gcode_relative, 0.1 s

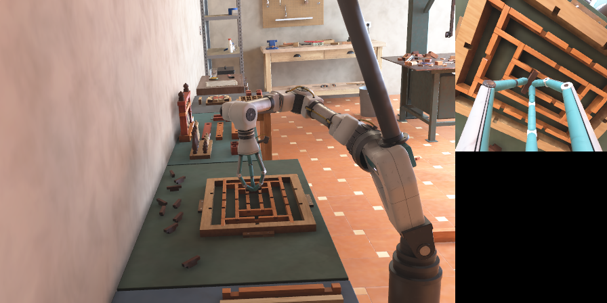R 514 -276 50, -7 -4 -100, 0 100 -4, 5, tips 0 -14 199, 4 5 197, -4 5 197. Base. Camera 548 1380 710, 3 -96 -29, -100 -1 -6

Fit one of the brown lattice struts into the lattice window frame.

G91 G1 X0.5 Y0.3 Z-0.7 A0.0 B0.0 C0.0 S17.6
